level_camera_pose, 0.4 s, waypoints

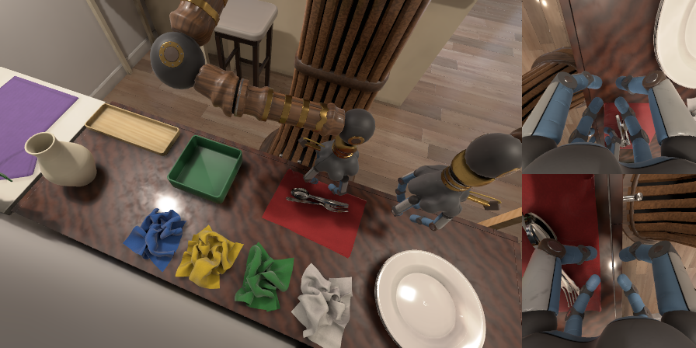R 233 726 374, 2 100 5, 94 -4 34, 57, tips 0 -41 176, 37 0 174, 0 36 174, -37 0 174. L 434 657 241, 0 100 0, 34 0 -94, 40, tips 0 30 178, 30 0 179, 0 -30 179, -29 0 178. Base. Camera 745, 2 88 47, 100 -2 0
R558682344502600505594496534057t500500500i500500500m500500500r500500500 L609664310500600500534500406040t500500500i500500500m500500500r500500500 B500500500

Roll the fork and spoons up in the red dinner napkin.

R558682343502600506594496534062t500500502i500500503m500500503r500500503
